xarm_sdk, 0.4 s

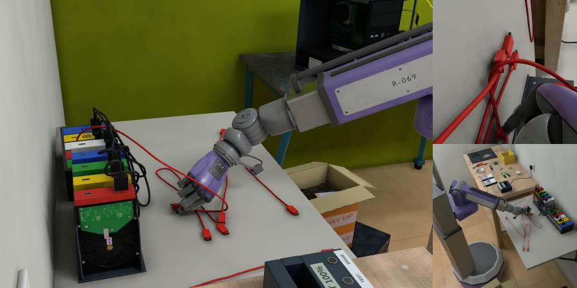R 546 -360 12, 53 -51 -68, 67 74 -4, 0, tips 17 43 118, 16 61 122, 6 34 79, -8 28 69, -16 30 59. Base. Camera 1020 437 604, -52 -74 -43, -82 57 2
arm.set_servo_cartesian([545.8, -360.1, 12.2, -176.7, 47.4, 140.6])
arm.set_gripper_position(0)
arm.move_thumb(16.8, 43.3, 118.4)
arm.move_index(16.2, 60.9, 121.8)
arm.move_middle(6.3, 34.4, 79.4)
arm.move_ring(-8.1, 28.3, 68.8)
arm.move_little(-16.1, 29.5, 59.5)
base.move(0.0, 0.0, 0.0)

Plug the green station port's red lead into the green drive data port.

arm.set_servo_cartesian([547.1, -358.1, 26.5, -176.2, 47.1, 141.1])
arm.move_thumb(15.2, 40.8, 119.3)
arm.move_index(16.9, 60.8, 121.9)
arm.move_middle(6.9, 32.7, 73.1)
arm.move_ring(-8.0, 28.0, 63.9)
arm.move_little(-16.5, 31.2, 56.8)
base.move(0.0, 0.1, 0.0)
